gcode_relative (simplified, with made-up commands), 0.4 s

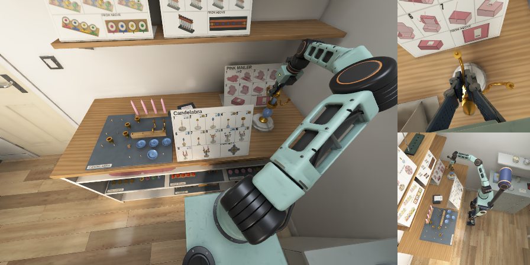R 605 -387 222, 28 -1 -96, 0 -100 1, 7. Base. Head -7 53. Camera -6 127 715, 60 -7 -80, -11 -99 0

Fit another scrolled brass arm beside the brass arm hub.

G91 G1 X-0.7 Y0.0 Z-4.6 A0.0 B0.0 C0.0 S0.0
